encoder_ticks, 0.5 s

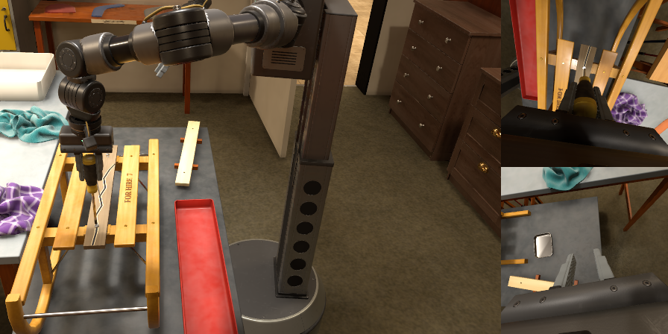R joints 81 65 -123 122 -18 -38 -77, 479 -340 995, 55 17 -82, 30 -95 1, 34. L joints 107 59 -127 87 -68 9 36, 501 527 1081, 0 0 -100, 99 15 0, 29. Torso joints 915. Base. Camera 179 1481 1744, -5 -84 -54, -100 0 8
2970,2782,653,3431,1841,1613,1176,34,3264,2721,606,3038,1272,2156,2453,29,915,0,0,2048

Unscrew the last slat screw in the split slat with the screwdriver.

2970,2783,653,3432,1841,1613,1176,34,3275,2718,585,3038,1284,2165,1693,0,916,0,0,2048
